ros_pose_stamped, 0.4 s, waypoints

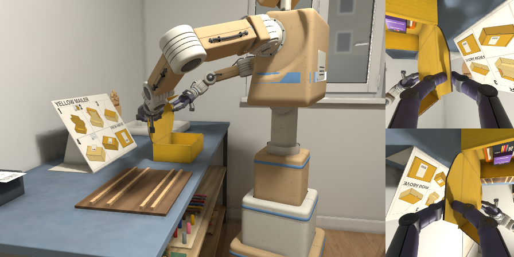R 561 -57 184, 19 88 -43, -98 22 1, 1, tips 0 -8 145, 0 9 147. L 468 262 183, 64 -64 -43, 71 71 0, 0, tips 0 5 145, 0 -11 146. Base. Camera -266 1194 362, 49 -85 -18, -87 -50 -1
right_pose: {position: {x: 0.5615, y: -0.0574, z: 0.1836}, orientation: {x: -0.528, y: 0.660, z: 0.336, w: 0.415}}
right_gripper: {position: 0.0010}
right_thumb: {thumb_x: 0.0000, thumb_y: -0.0084, thumb_z: 0.1454}
right_index: {index_x: 0.0000, index_y: 0.0092, index_z: 0.1466}
left_pose: {position: {x: 0.4683, y: 0.2622, z: 0.1828}, orientation: {x: 0.324, y: 0.781, z: -0.206, w: 0.493}}
left_gripper: {position: 0.0000}
left_thumb: {thumb_x: 0.0000, thumb_y: 0.0052, thumb_z: 0.1455}
left_index: {index_x: 0.0000, index_y: -0.0109, index_z: 0.1461}
base: {forward: 0.0000, left: 0.0000, turn_left: 0.000}

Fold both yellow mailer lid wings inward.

right_pose: {position: {x: 0.5618, y: -0.0579, z: 0.1838}, orientation: {x: -0.527, y: 0.661, z: 0.336, w: 0.415}}
right_gripper: {position: 0.0000}
right_thumb: {thumb_x: 0.0000, thumb_y: 0.0050, thumb_z: 0.1391}
right_index: {index_x: 0.0000, index_y: -0.0133, index_z: 0.1350}
left_pose: {position: {x: 0.4686, y: 0.2628, z: 0.1832}, orientation: {x: 0.323, y: 0.781, z: -0.205, w: 0.494}}
left_thumb: {thumb_x: 0.0000, thumb_y: -0.0092, thumb_z: 0.1384}
left_index: {index_x: 0.0000, index_y: 0.0103, index_z: 0.1358}
